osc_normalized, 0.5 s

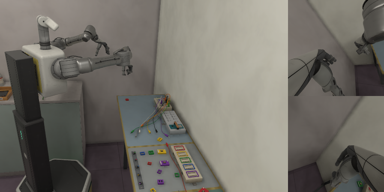R 767 44 164, 0 0 -100, 100 1 0, 9, tips 17 33 123, 18 69 123, 7 47 80, -11 44 71. L 636 225 334, 0 0 -100, -100 0 0, 104, tips 9 10 133, 25 -112 135, 7 -113 135, -11 -113 131. Base. Camera -528 -1481 901, 64 64 -42, 72 -69 5

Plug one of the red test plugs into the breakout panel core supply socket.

[0.001, 0.008, 0.002, 0.000, 0.000, 0.000, 0.82, 0.000, 0.000, 0.000, 0.000, 0.000, 0.000, 0.000, 0.000, 0.000, 0.000, 0.000, 0.000, 0.002, 0.006, -0.002, 0.000, 0.000, 0.000, -1.00, 0.000, 0.000, 0.000, 0.000, 0.000, 0.000, 0.000, 0.000, 0.000, 0.000, 0.000, 0.000, -0.045, -0.160, -0.055]
